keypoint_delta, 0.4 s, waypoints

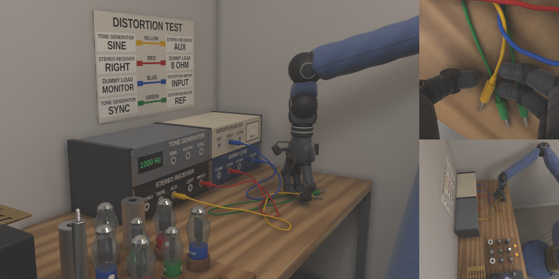R 252 396 1181, 0 100 0, -19 0 98, 23, tips 0 -24 159, 15 22 160, -15 22 160. Base. Camera 403, 0 19 98, 100 0 0

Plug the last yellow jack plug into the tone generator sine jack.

R502495485499501504501501495t500500500i500500500m500500499 B500500500
